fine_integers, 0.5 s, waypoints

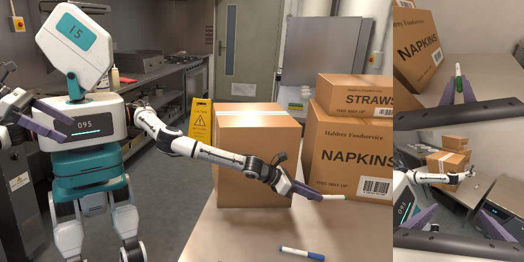R 353 -68 407, 16 78 -60, 98 -22 -2, 128. L 660 681 132, 41 80 -43, 89 -45 0, 19. Camera 1211 -69 695, -83 42 -36, 45 89 0
35310,-6783,40671,-18717,-14859,-9147,12800,65960,68054,13235,-19339,-11921,-12170,1890

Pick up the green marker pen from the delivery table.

35288,-6769,48726,-18715,-14859,-9153,12800,65898,68087,21322,-19329,-11932,-12163,0
